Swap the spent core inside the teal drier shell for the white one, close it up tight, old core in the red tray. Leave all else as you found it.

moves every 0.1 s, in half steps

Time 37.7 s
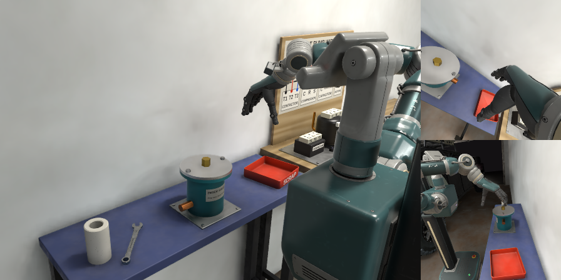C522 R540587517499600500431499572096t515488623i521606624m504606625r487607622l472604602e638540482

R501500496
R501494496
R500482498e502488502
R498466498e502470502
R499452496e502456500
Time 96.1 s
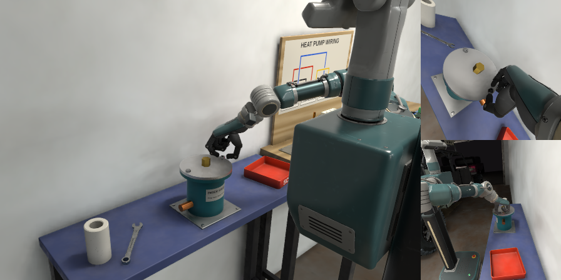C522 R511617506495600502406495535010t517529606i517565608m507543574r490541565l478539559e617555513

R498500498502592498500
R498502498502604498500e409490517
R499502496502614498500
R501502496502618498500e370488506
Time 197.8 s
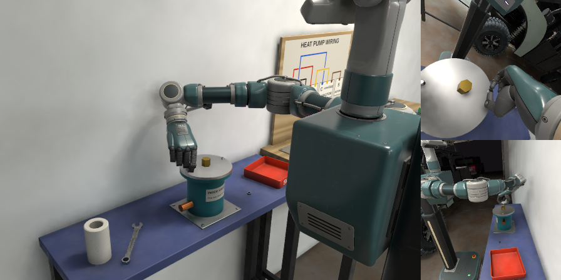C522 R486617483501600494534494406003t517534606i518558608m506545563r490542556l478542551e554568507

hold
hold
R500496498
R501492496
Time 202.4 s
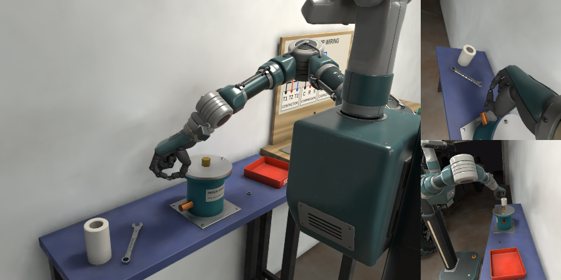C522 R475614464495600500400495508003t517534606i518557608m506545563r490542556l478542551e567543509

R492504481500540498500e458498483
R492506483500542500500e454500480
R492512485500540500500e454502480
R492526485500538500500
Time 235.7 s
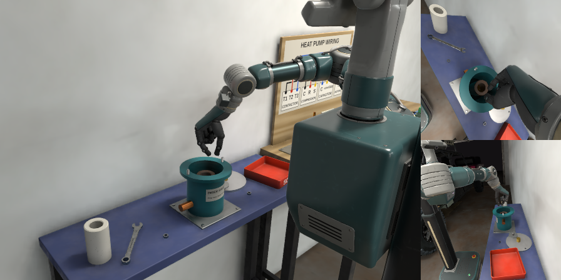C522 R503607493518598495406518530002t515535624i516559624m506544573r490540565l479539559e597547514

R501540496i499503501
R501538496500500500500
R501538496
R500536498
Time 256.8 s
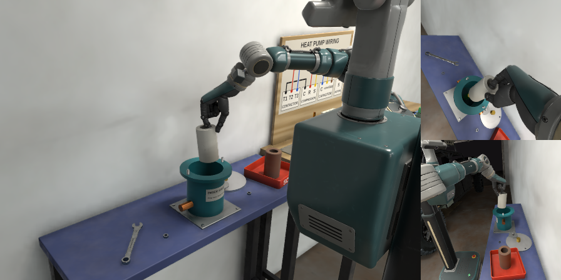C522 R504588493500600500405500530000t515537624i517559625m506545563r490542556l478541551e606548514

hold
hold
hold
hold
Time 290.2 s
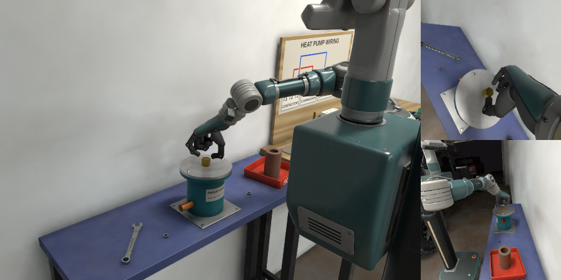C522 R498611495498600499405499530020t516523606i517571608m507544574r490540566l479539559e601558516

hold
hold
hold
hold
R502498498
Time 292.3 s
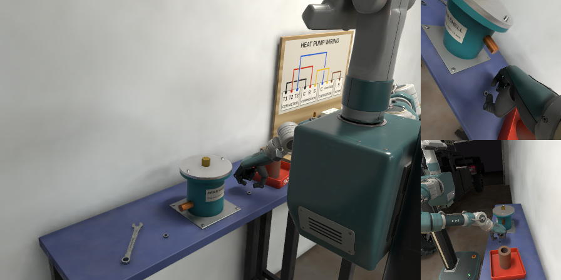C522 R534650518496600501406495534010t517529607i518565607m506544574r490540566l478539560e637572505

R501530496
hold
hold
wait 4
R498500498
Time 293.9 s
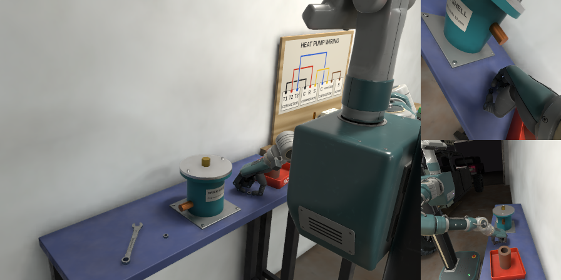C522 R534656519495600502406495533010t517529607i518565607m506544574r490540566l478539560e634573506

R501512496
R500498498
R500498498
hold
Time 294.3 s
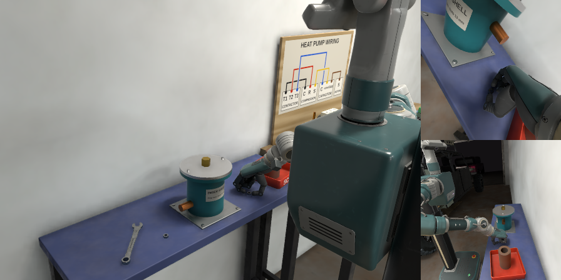C522 R534656519495600502406495533010t517529606i518565607m506544574r490540566l478539560e634573507

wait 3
Rt501501500i500499500
Rt500505500i500496500
hold
Ri501495500
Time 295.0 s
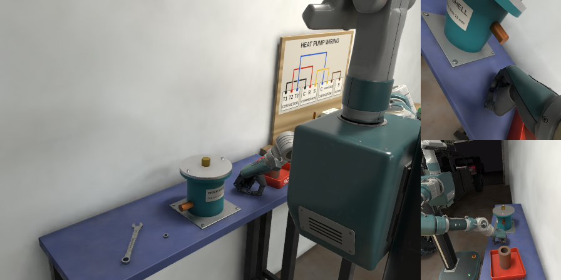C522 R534656519495600502406495533004t517534606i518562608m506544574r490540566l478539560e634573507

Ri500495500
Rt500501500i500495500
Rt500498500i500500499
Rt501501498i501498498m500500498r500500498l501500499
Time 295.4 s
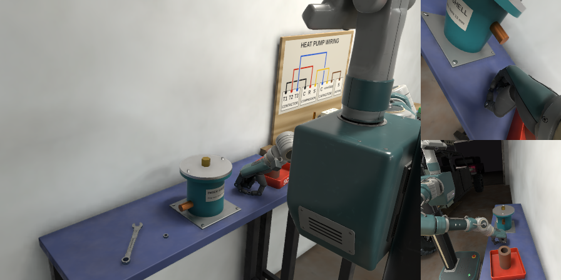C522 R534656519495600502406495533004t517533606i518559607m506544574r490540566l478539560e634573507

Rt501504497i501496497m500500497r500500497l501500497
Rm500500497r500500497
Rt500505498i500495498m500500497r500500497l501500497
Rm500500497r500500497
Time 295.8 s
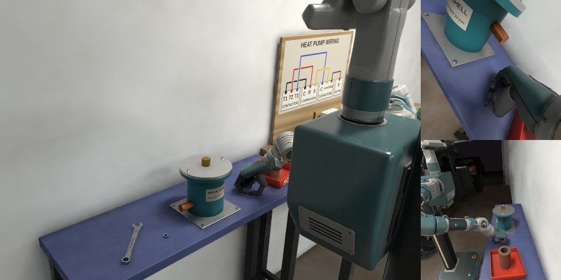C522 R534656519495600502406495533002t518534605i518558607m507544570r490540562l479539556e634573506

Rt500505498i501494498m500500497r500500497l501501498
Rm500500497r500500497l500500498
R498498498m500500497l500500498
R498496498t500506498m500500497r500501497l500500498
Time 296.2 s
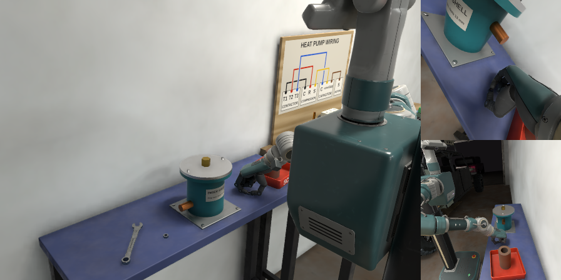C522 R534656519495600502406495533002t518534606i518558608m507544566r490540559l479539553e634573507

R498492498
R501492496m500501497l500501498
R501494496
Rr499501499l500501499
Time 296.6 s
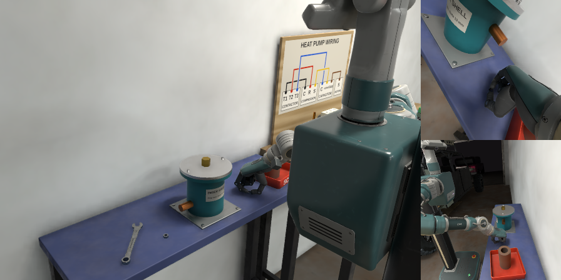C522 R534655519495600502406495533002t517534606i518558608m507545563r490541557l479541551e634573506

hold
hold
R500476498r500502499l500501500
R498450498
R498418498
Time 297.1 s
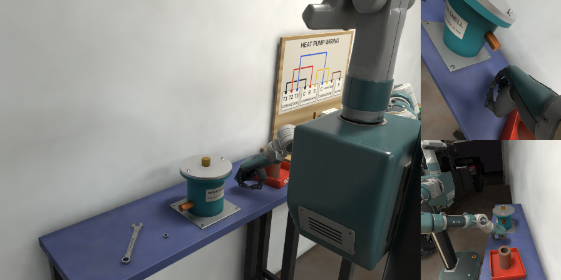C522 R534649519495600502406495533002t517534606i518558608m507545563r490543556l478542551e636572506

R496398498
R496384498500498500500
R494382497500492500500
R491392495500482500500
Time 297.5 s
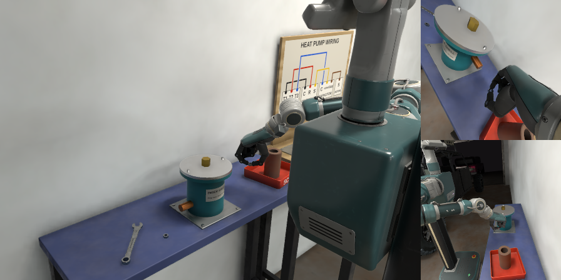C522 R533626519495600502404495529002t517534606i518558608m507545563r490543556l478542551e641568503

R489406495500472500500
R485436492500464500500
R485464490500460500500
R485486490500460500500e478490511
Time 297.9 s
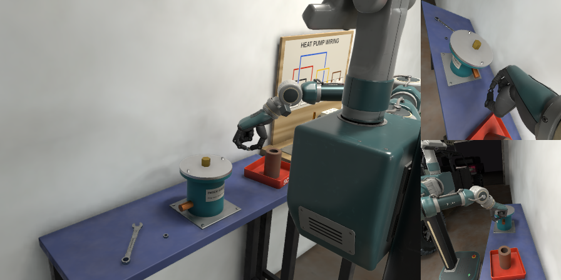C522 R531615517495600501400495504002t517534606i518558608m507545563r490543556l478542551e639565504

R485494490500460500500e480490512
R485496490500460500500
R485496490500458500500
R485494490500460500500
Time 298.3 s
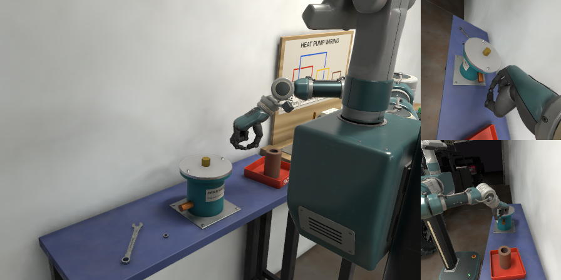C522 R528614516495600499403495476002t517534606i518558608m507545563r490543556l478542551e634564507

R485496490500460500500
R485496488500460500500
R485496488500460500500
R485494490500460500500
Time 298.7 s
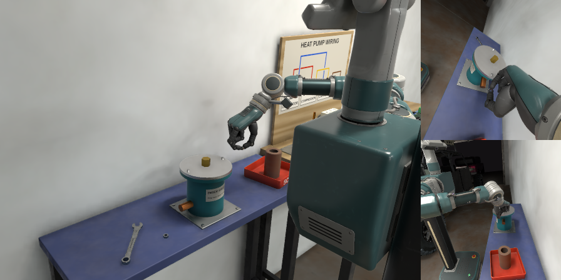C522 R525613514496600498413495451002t517534606i518558608m507545563r490543556l478542551e627564510

R487494490500460500500
R485494490500460500500e458494515
R485494490500460500500
R485494490500460500500
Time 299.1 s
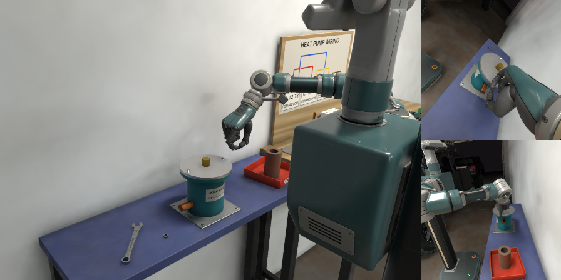C522 R522612512496600497430495428002t517534606i518558608m507545563r490543556l478542551e619563513

R485496488500460500500
R485496488500460500500
R485494488500460500500
R485494490500460500500
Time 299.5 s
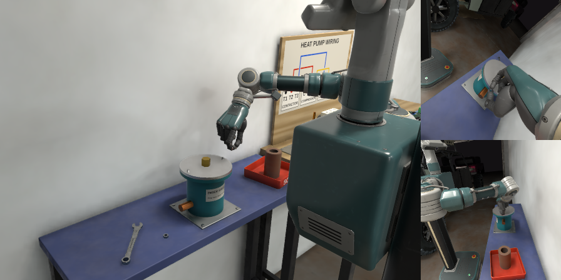C522 R520611511497600496453495412002t517534606i518558608m507545563r490543556l478542551e609564515

R485494490500460498500
R485494488500460498500e447492505
R485494488500460500500
R485494488500460500500
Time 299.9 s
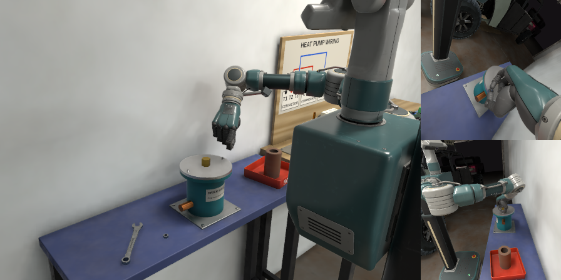C522 R517610509499600495479495402002t517534606i518558608m507545563r490543556l478542551e599563516

R485496488500460500500
R485496490502460500500
R485494490502460500500
R485494488500460500500
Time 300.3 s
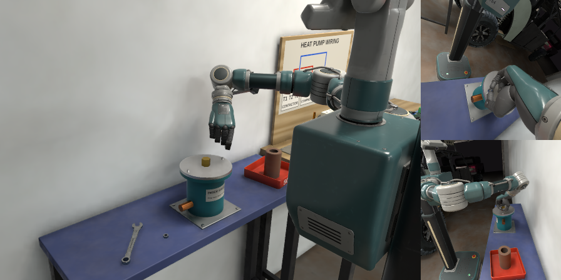C522 R514610507500600495507495400002t517534606i518558608m507545563r490543556l478542551e588563516

R485496488500460500500e446496495
R487498490500464500500e452494494
R491500491500472500500e462496495
R495508493500480500500
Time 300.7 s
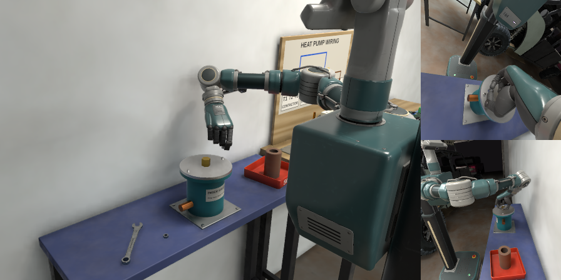C522 R512610506501600495530495405002t517534606i518558608m507545563r490543556l478542551e580562515

R497514494502486500500
R499514496
hold
R501500496500500500500
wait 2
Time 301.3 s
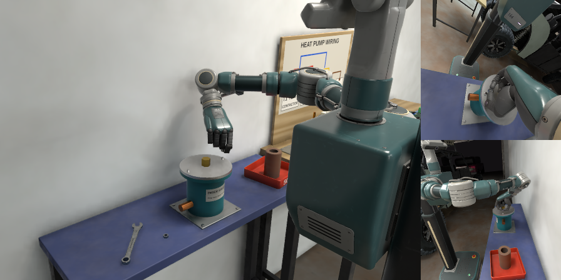C522 R511612506501600496534495406002t517534606i518558608m507545563r490543556l478542551e578563515

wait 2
R498502498
R498506498
R501510496
R501512496
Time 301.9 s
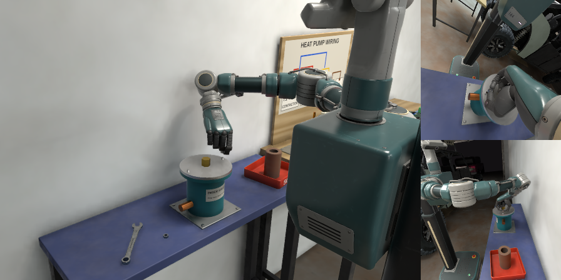C522 R511613506501600496534495406002t517534606i518558608m507545563r490543556l478542551e578564515

R500512498
R500510498
R501510496
R501510496t501505498i501493496
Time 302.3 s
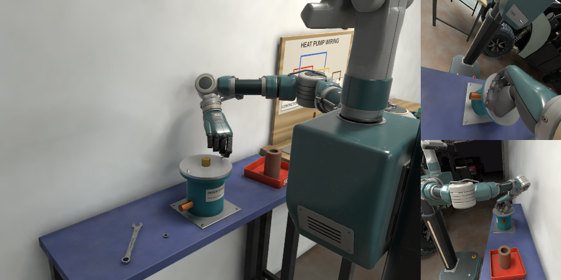C522 R511616506501600496534495406002t517534606i518558608m507545563r490543556l478542551e578565515

R500508498
R500506498
R501504496
R501504496
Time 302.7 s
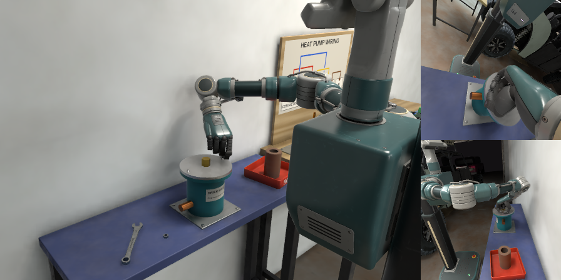C522 R511617505501600496534496406002t518534606i518558608m507545563r490543556l478542551e578566515

R500498498
hold
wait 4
R500500498500516500500
R500500498500536500500
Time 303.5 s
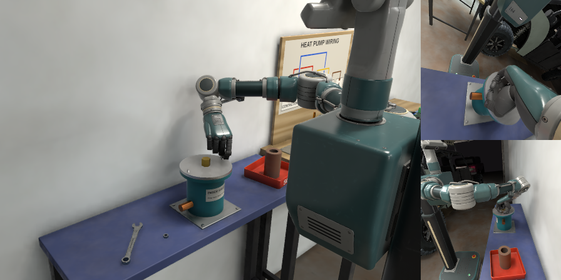C522 R511617505501600496528495404003t518534606i518558608m507545563r490543556l478542551e578566515

R500500498500560500500
R500500498500578500500e571502509
R500500500500598500500
R500500500500612500500
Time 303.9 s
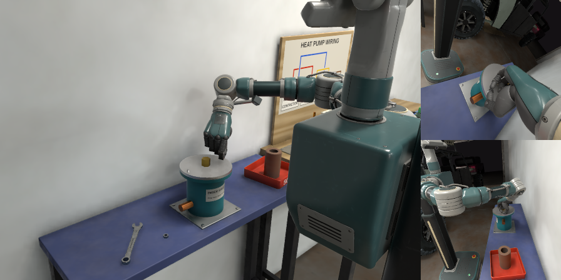C522 R511617505499600496472495404002t518534606i518558608m507545563r490543556l478542551e592567517

R500500500500618500500
R500500500500618500500
R500500500500608500500e587470483
R500500500500596502500e563458484
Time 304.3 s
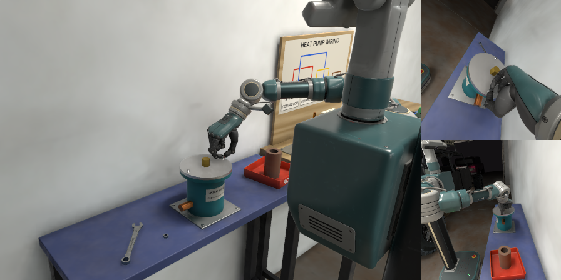C522 R511617506496600498413496451002t518534606i518558608m507545563r490543556l478542551e612565515

R500500500502586502500
R502500498500580500500
R500500498500576500500
R501500496500574500500e502478496
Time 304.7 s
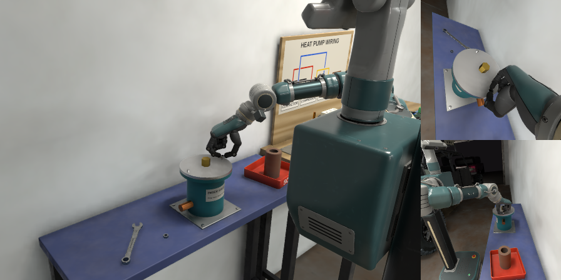C522 R511617506495600500400495504003t518534606i518558608m507545563r490543556l478542551e619558513

R501500496500576500500
R501500496500578498500
R501500496500582498500e459490509
R501502496500594498500
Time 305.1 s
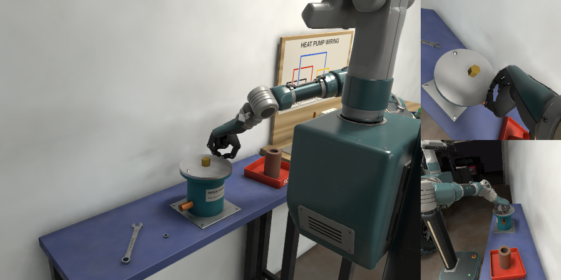C522 R511617506496600503417495555003t518534606i518558608m507545563r490543556l478542551e614556513

R501502496500606498500
R501502496502614498500e382484511
R501500496502614498500
R501500496502580498500
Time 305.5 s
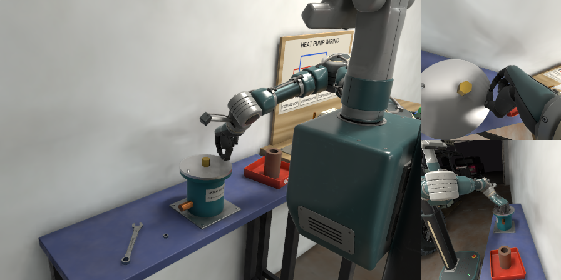C522 R511617507498600505477495597003t517534606i518558608m507545563r490543556l478542551e594553515

hold
R501500496500508498500
hold
hold
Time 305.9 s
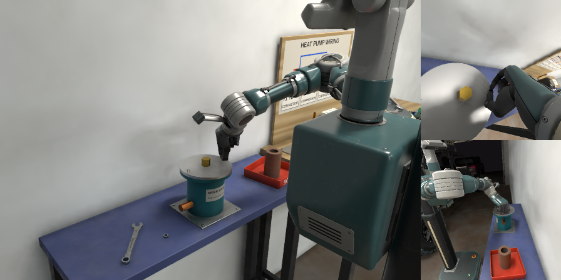C522 R511617506499600505485495599003t517534606i518558608m507545563r490543556l478542551e589553515

R501498496
R501496496
R501494496
hold
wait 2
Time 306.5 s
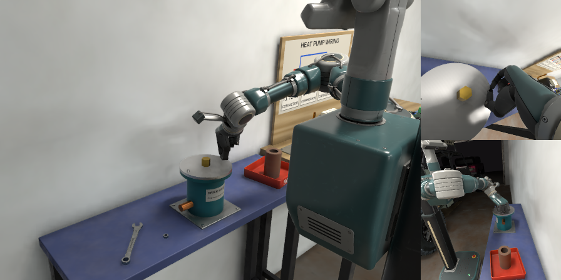C522 R511617506499600505485495599002t518534607i518558608m507545563r490543556l478542551e589553515

R502502496500496500500t500503498i501497498
R502506496498488500500t500499500i500499500
R502506498498464500500i500501500
R502506498498438500500t500498500i500502500e574506501
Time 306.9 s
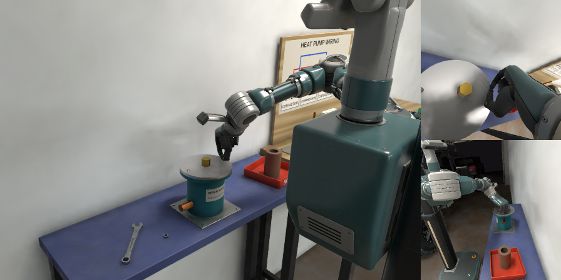C522 R511617506499600504469496595004t518533606i518559608m507545563r490543556l478542551e592553515

R502502498498410500500t500497500i500503500
R500500498498392500500t500496501i500503500
R500498500498392502500t500496500i499505500m500499504r500498504l501498502e599510484
R498498500498402502500t500498500i499505500m500498507l501498503e572498485
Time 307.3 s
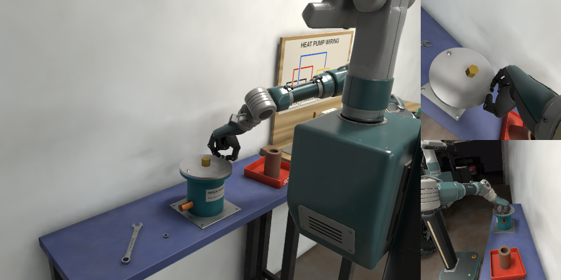C522 R512618507498600502416498554011t518529607i518564608m507544565r490542558l478541552e611555514

R496498499500412502500i500503500m500498507r500498507l500498506
R496498498500418502500m500500506
R498498500500422502500i500499500m500501504r500500504
R498498500500424502500m500501503r500500502l501500502
